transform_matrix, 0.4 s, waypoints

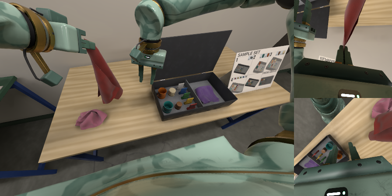R 409 -86 313, -12 11 -99, 46 89 4, 35. L 459 81 451, 72 -40 -57, 49 87 0, 2. Base. Head -14 55. Camera 122 -17 604, 56 -14 -82, -24 -97 0
right matrix: -0.878 0.464 -0.118 0.409 0.453 0.885 0.107 -0.086 0.154 0.040 -0.987 0.313; gripper: 0.035
left matrix: -0.502 0.486 0.716 0.459 0.276 0.874 -0.399 0.081 -0.820 -0.002 -0.573 0.451; gripper: 0.002
base: 0.000 0.000 0.000
head: -0.242 0.961

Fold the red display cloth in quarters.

right matrix: -0.717 0.662 -0.220 0.413 0.619 0.749 0.236 -0.093 0.321 0.033 -0.947 0.305
left matrix: -0.505 0.482 0.716 0.459 0.275 0.876 -0.395 0.081 -0.818 -0.003 -0.575 0.451; gripper: 0.000
